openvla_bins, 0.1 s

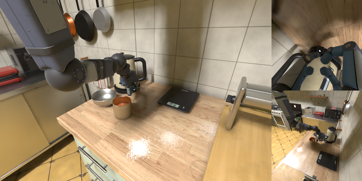R -9 -24 782, 27 41 87, -95 -6 32, 8, tips 0 0 147, 23 0 108, 0 24 108, -23 0 109. Base. Camera 410, -6 -88 -48

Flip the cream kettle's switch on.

131 119 116 127 130 127 14 128 128 128 128 128 128 128 128 128 128 128 128 128 128 128
